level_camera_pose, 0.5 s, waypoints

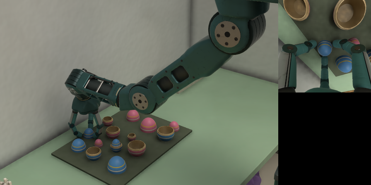R -201 843 1321, 0 100 0, -12 0 -99, 45, tips 0 -31 153, 27 15 153, -27 15 152. Base. Camera 869, -1 46 89, 100 3 0
R450711580500600500488500401045t500500500i500500500m500500500 B500500500

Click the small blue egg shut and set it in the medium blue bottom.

R450711580500600500488500401035t500505500i495497500m504498500
